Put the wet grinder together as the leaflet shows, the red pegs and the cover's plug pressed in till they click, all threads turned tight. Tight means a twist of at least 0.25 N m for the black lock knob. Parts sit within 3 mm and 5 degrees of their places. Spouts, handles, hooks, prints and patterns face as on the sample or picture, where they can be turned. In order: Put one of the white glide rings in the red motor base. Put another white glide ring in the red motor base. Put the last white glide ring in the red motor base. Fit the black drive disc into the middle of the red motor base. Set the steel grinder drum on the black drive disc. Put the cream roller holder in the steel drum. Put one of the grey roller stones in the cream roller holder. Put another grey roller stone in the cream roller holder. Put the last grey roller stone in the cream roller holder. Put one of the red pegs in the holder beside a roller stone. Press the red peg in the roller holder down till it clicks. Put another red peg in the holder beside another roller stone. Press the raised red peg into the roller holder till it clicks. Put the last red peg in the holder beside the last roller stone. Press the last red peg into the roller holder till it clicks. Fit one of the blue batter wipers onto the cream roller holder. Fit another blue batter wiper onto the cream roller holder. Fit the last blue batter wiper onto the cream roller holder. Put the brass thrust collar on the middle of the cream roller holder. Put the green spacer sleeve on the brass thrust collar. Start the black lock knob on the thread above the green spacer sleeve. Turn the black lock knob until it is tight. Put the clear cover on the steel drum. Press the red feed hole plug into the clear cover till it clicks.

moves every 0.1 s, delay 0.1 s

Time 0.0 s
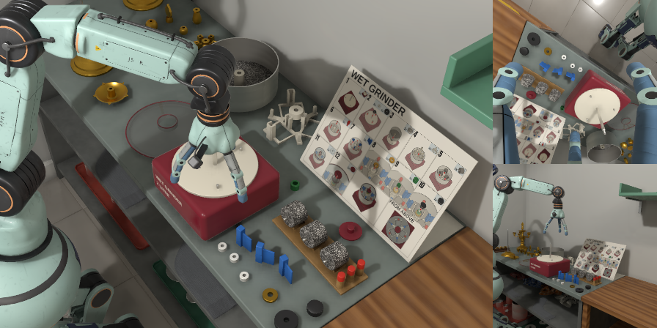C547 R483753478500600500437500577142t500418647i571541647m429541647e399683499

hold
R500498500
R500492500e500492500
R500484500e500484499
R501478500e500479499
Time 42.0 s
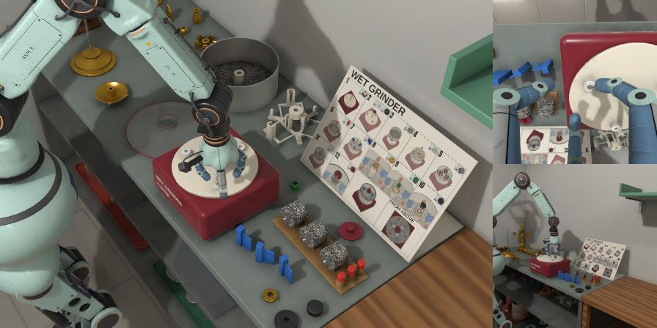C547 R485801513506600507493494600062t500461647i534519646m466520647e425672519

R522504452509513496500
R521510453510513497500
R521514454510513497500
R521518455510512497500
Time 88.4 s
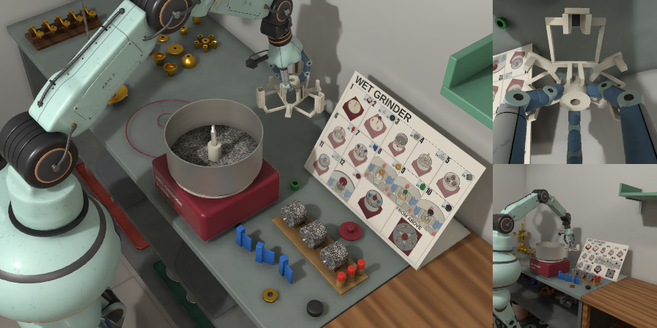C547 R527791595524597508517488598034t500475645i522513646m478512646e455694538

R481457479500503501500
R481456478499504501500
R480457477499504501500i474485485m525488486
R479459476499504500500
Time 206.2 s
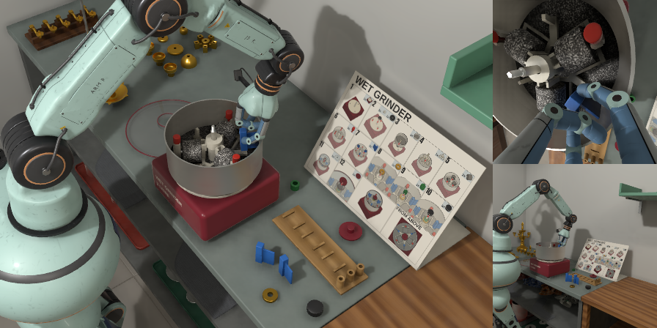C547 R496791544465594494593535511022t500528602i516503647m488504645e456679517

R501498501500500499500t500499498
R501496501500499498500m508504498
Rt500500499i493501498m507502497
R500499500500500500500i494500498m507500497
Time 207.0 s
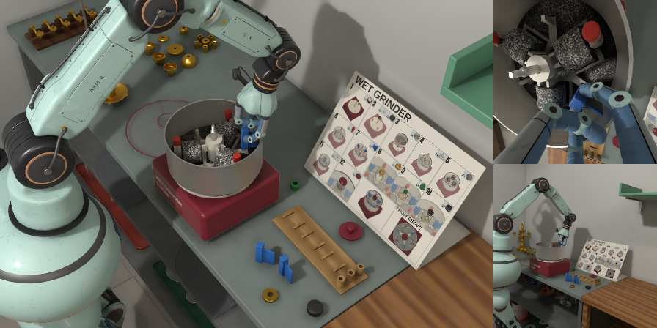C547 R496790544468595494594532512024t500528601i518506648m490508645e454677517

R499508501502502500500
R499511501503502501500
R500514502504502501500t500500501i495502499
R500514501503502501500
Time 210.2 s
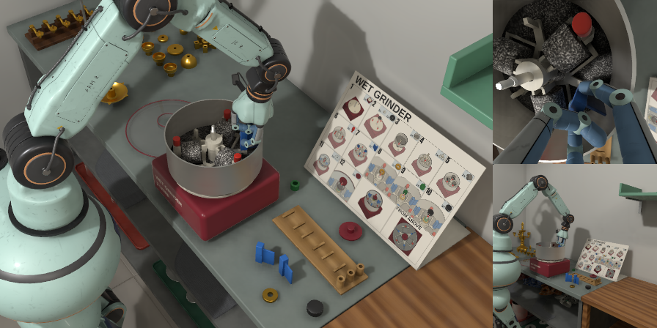C547 R496793543476597504597524501022t500526598i520504647m491506644e451673513

R499499500499500492500t500502502
R499499500498500492500t500502503
R499499500498500491500
R499500501498500491500
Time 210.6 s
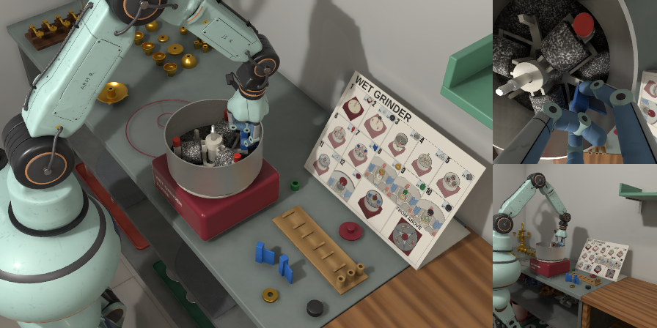C547 R496793543487599502599513500023t500527599i520504647m491506645e447670513

R499499501499500492500
R499499500500500494500
R499500500500500496500
R500500500
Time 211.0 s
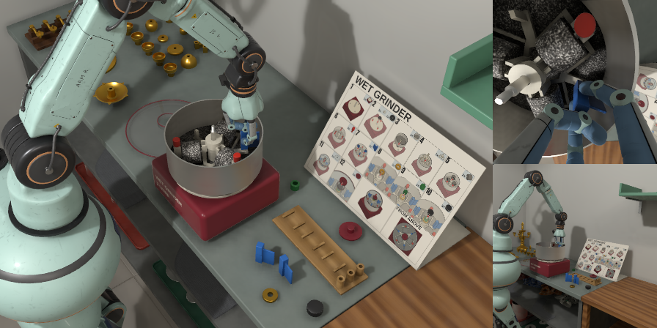C547 R495792543498600500600502500023t500528600i520504647m491506645e442667513

hold
hold
Rt500500501i505503500m494503499
Ri506504499
Rt500500502m494503499
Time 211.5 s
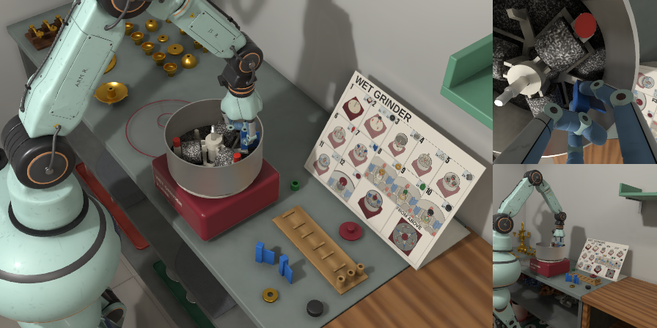C547 R495792543500600500600500500025t500528600i521505647m490507644e442667513

Ri503505500m493504500
Ri500504501m492504502
Ri498504501m494503503
hold
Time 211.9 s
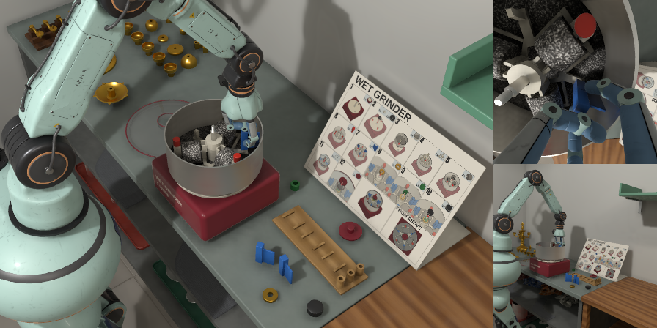C547 R495792543500600500600500500035t500528602i525510646m482511644e442667513

hold
Ri499501500
hold
hold
R500491500
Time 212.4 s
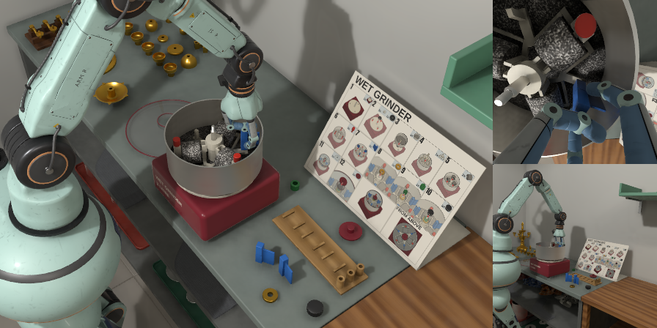C547 R495792543500600500600500500037t500528602i523513647m478513646e442667513

R500482500
R500478500499498500500
R501480502499496500500
R502485504500493500500
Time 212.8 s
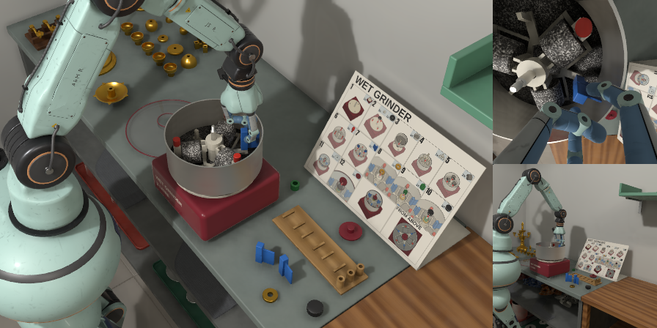C547 R495786543500600500600500501037t500528602i523513647m478513646e439664512

R503490504500491500500
R503494503500492501500
R502495503500493501500
R502497502500496500500
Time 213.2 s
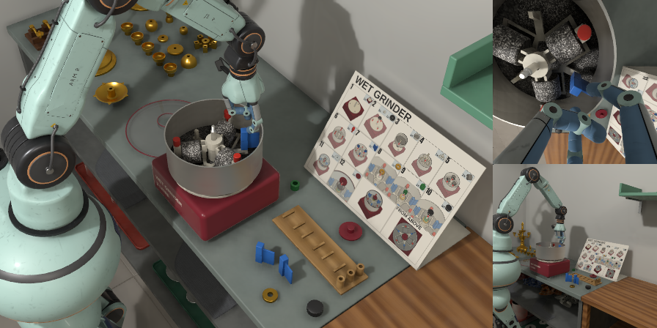C547 R496781545500600500599500513037t500528602i523513647m478513646e437663511

hold
hold
Rt500489520i494496500m505497501
Rt500460541
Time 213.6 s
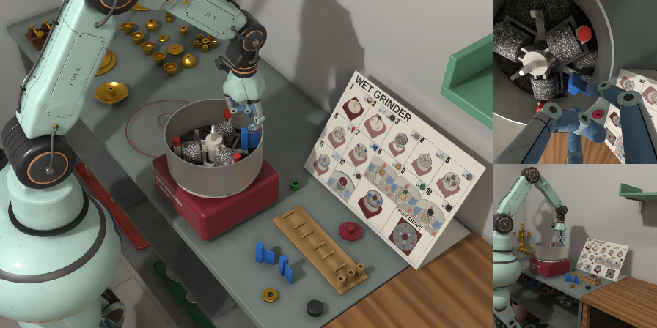C547 R497780545500600500599500516037t500528602i523513647m478513646e437663511

Rt500459537m504497500
Rt500467521
Rt500485507
hold
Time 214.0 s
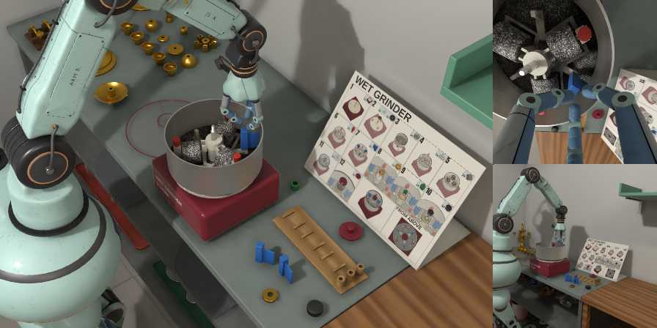C547 R497780545500600500599500516019t500487644i517510647m483510647e437663511

hold
Rt500499500
hold
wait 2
R500506499501502500500
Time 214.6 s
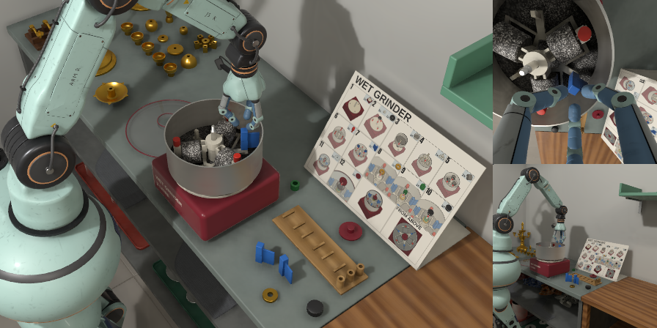C547 R497780545500600500599500516023t500481646i517509647m483510647e437663511

R500511498501504501500
R500513498501504501500
R500513499501503501500
R500512499
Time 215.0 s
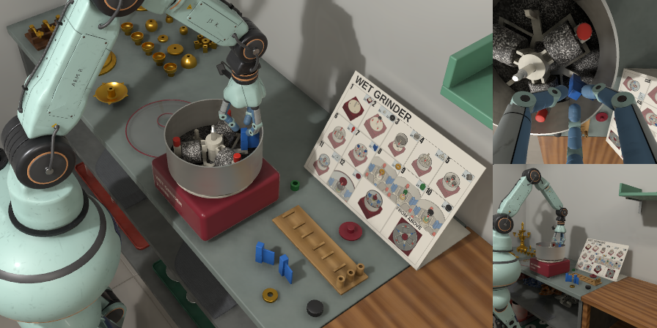C547 R497785544498600501599501511023t500481646i517509647m483510647e439664512

R500510500
hold
hold
R500500500
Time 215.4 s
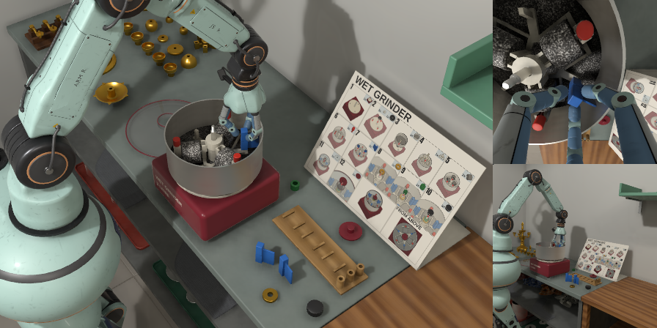C547 R497788544498600501599502511023t500481646i517509647m483510647e441666513

hold
Rt500505500i495498500m505497500
hold
Rt500505500i495497500m505497500
Rt500505500i499500499m501500499
Rt500504498i493496496m507496496
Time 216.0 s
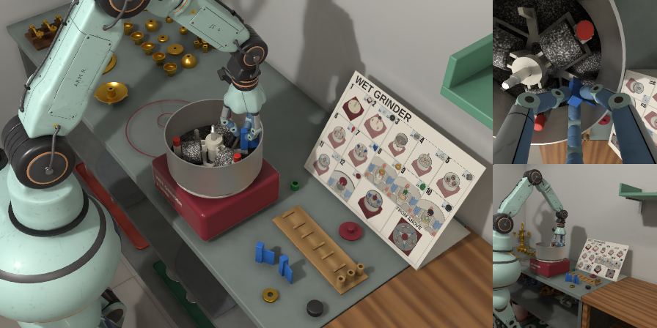C547 R497788544498600501599502511016t500485647i515508648m485508648e441666513

Rt500511494i482490490m517490490
Rt500517489i474485482m526485482
Rt500519489i473485481m527485481
Rm527487481
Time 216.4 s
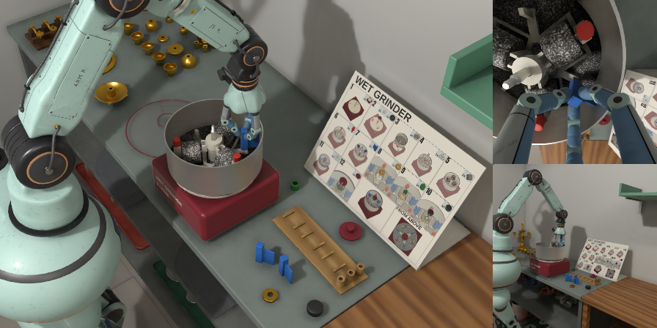C547 R497788544498600501599502511012t500487646i513506646m487506646e441666513

Rt500518489i473487482
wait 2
R500500500500499501500
R500501500499498502500
R501501500498498502500
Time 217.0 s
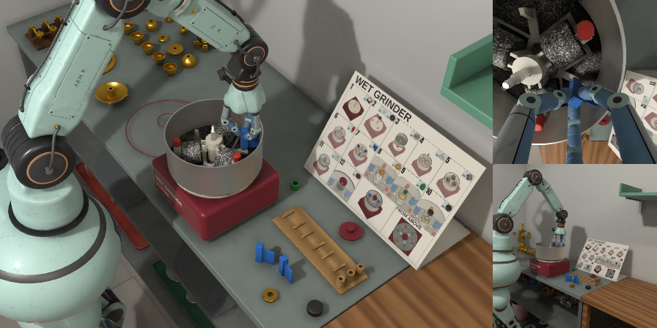C547 R497788544497600501599503512011t500488645i513506646m487506646e441666513

R500501501498497502500
R500504500
R500506500499499501500
R499509500500499501500
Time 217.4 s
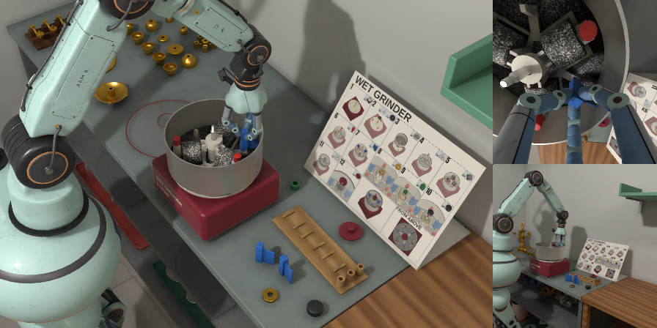C547 R497789544495600499599505515011t500488645i513507646m487506646e443667514

R499511500
R499509500
R500504500
R500501499500501498500
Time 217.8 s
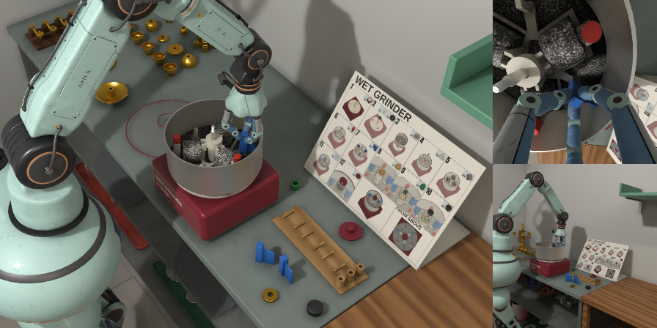C547 R497792544494600499599506516011t500488645i513507646m487506646e444669514

R499499498500503497500
R499497498500503497500t500517490i472487481m527488482
R500496498500503497500
hold
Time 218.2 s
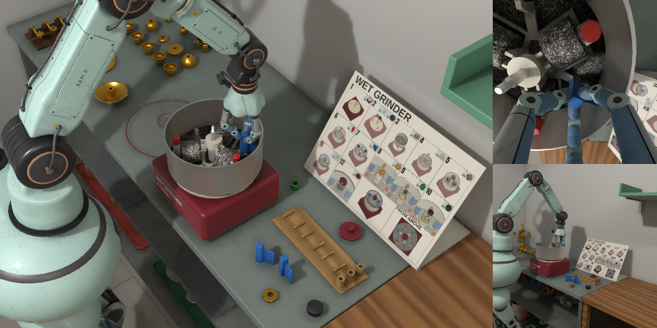C547 R497791544498600499599502512011t500488645i513507646m487506646e443667514

R500499499
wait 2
Rt500509495i485493492m515494492
Rt500499500i499500500m501500500
Rt500498500i502501500m498501500
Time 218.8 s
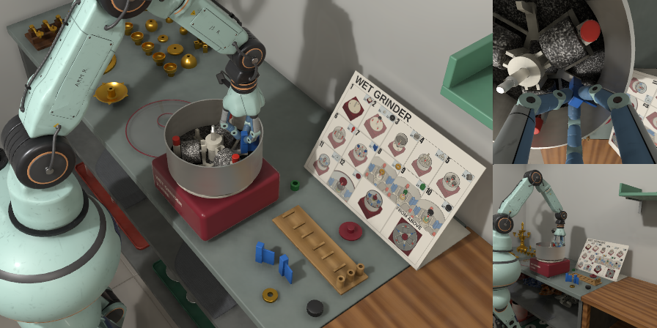C547 R497790544499600499599501511012t500488645i513507647m487507646e442667513

Rt500497500i503502500m497502500
hold
hold
hold
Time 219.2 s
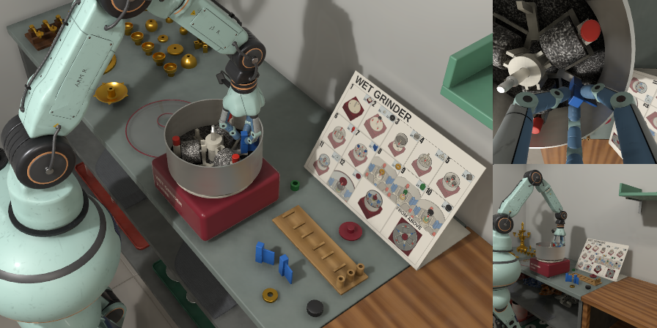C547 R497790544499600499599501511019t500484645i517509647m484509647e442667513

Rt500498501
R500495500t500497501
R500488500i500501500m500501500
R501482493500501500500
R503479482500504500500t500499500
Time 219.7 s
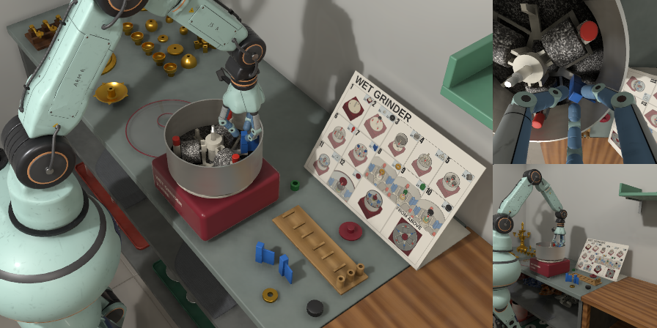C547 R497787543499600499599501511021t500482646i517509647m484509647e441666513

R504477472500506500500
R506476464500507500500
R507479458500509500500
R508485455500510500500
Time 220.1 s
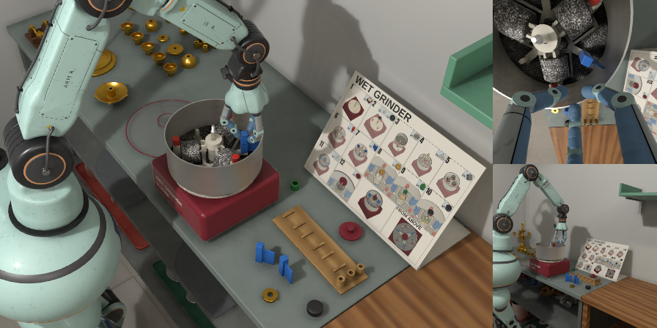C547 R499777530500600500600500502022t500481646i517510647m484510647e435661505

R508499457500511500500
R508516461499511500500
R507530466499510500500
R506538472499510499500
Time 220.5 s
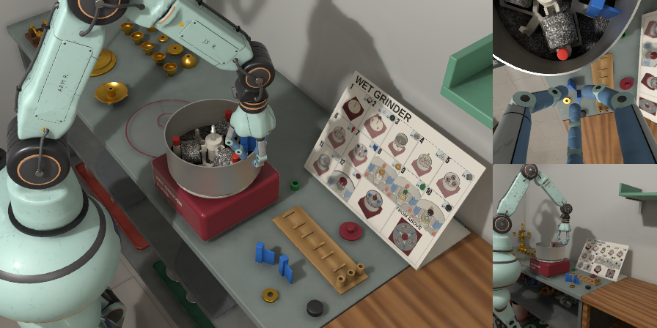C547 R502779512499600500599501485022t500481646i517510647m484510647e435659499

R505541475499509499500
R505542477500508500500
R505542477500508500500
R505543476500509499500
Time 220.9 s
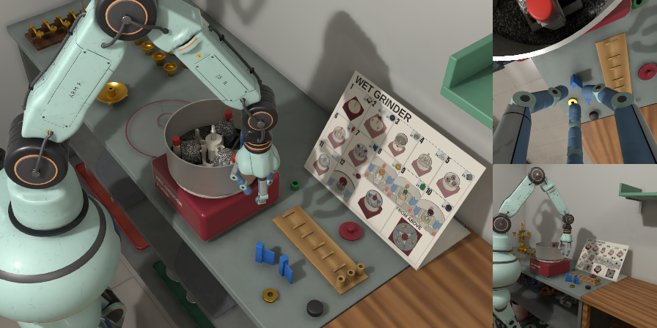C547 R504797500499600500596501472022t500481646i517510647m484510647e447666496

R504541477500508499500
R503536480500507500500
R503529486500505499500
R502521493499503499500
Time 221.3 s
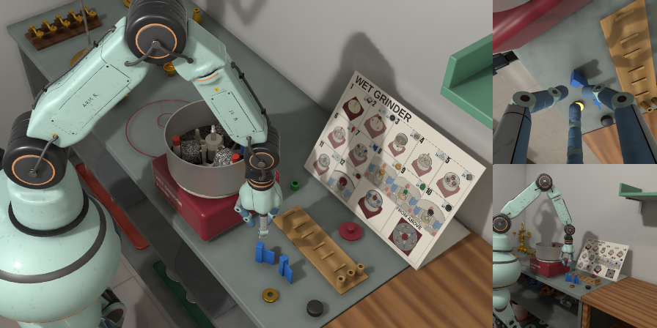C547 R506814491499600500592501461022t500481646i517510647m484510647e460675493

R500512497
hold
hold
hold
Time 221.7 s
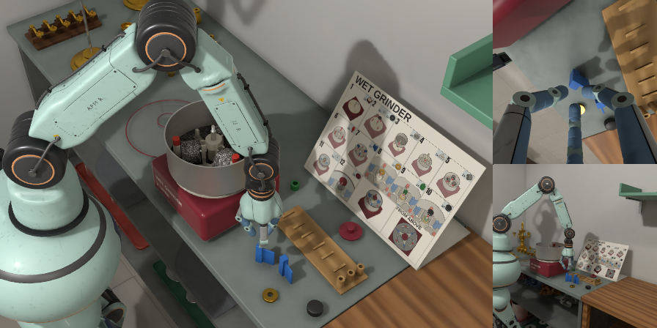C547 R506819490500600500591500459022t500481646i517510647m484510647e463679492

R500509501
R500517501501500500500
R501518501
R500516500500501500500
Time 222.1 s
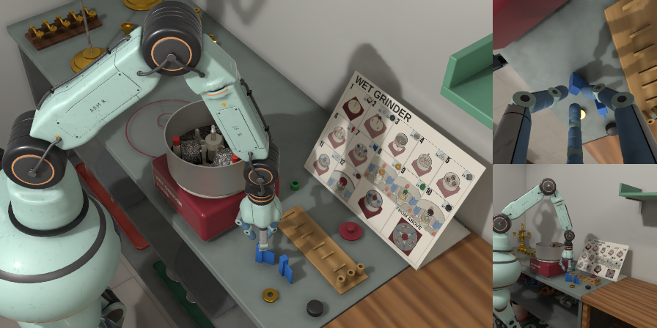C547 R506823490500600500591500459022t500481646i517510647m484510647e466682492

R500514500
R500512500
R500507500
R500503500
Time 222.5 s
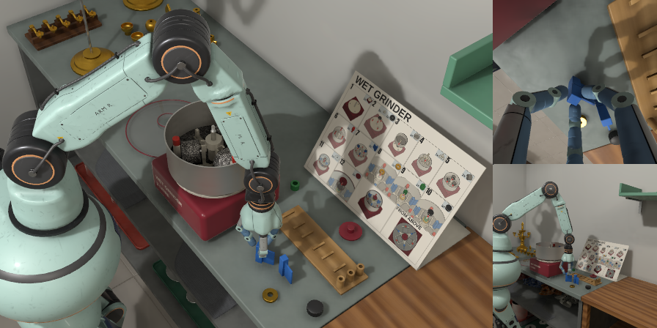C547 R506829490500600500591500459022t500481646i517510647m484510647e469686492

hold
hold
Rt500504501i495497500m504497500
hold
Rt500505500i495497500m505497500
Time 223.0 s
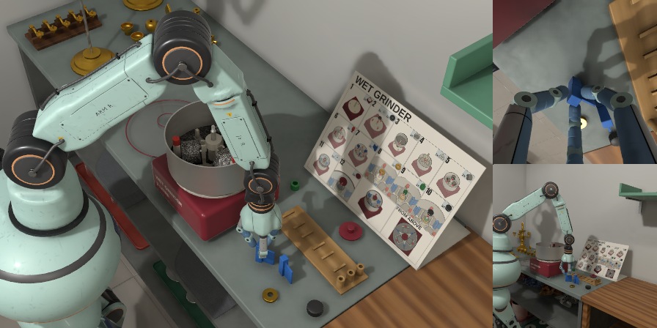C547 R506829490500600500591500459018t500483647i515509647m485509647e470687492

Rt500502499i497499499m502499499
Rt500509495i488493493m512494493
Rt500517491i478488486m522488486
Rt500521488i473485480m527485481
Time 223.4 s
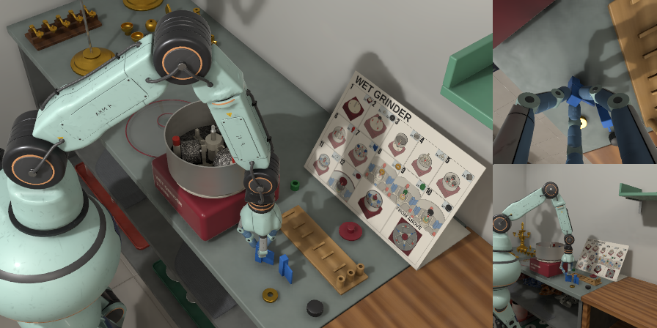C547 R506829490500600500591500459014t500485646i513507647m486507647e470687492

hold
hold
R500492500500498500500
R500482500500496500500t500518489
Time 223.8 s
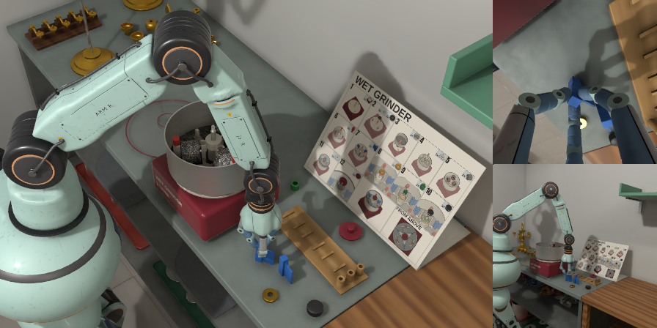C547 R506829490500600500591500459012t500487646i513507646m487507646e470687492

R499475500500491500500
R499470500500486500500
R499466500500483500500
R496466501500482501500
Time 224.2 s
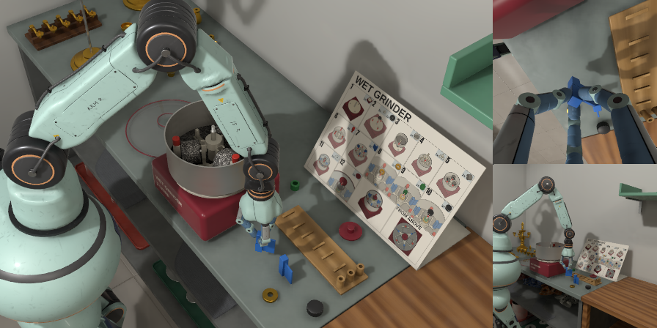C547 R506817490501600500597499474012t500487645i513507646m487507646e464679492

R492467503500481501500t500518490m527487481
R488469504500481500500
R484470505500481500500
R481471506500481501500
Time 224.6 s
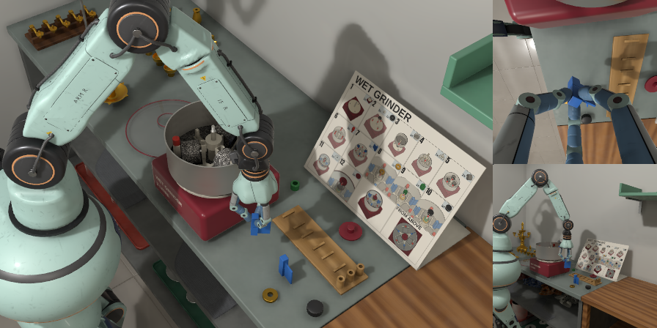C547 R502803491501600500600499503012t500487645i513507646m487507646e453669492

R479471507500481501500
R479471507500481500500
R479472507500481500500
R478472507500481501500
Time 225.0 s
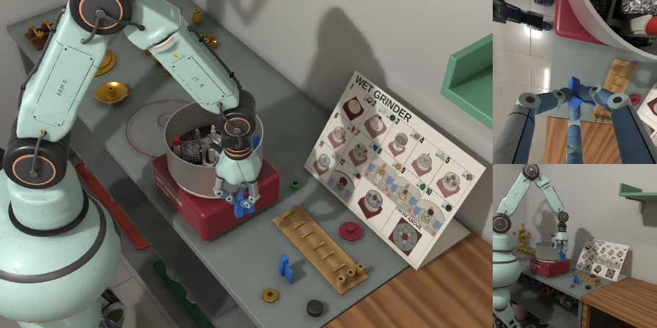C547 R493790494501600500595499532012t500487645i513507646m487507646e439660493

R478472507500481501500t500517490i473486481m527488481
R479472507500481500500
R479472507500481500500
R479472508500481501500
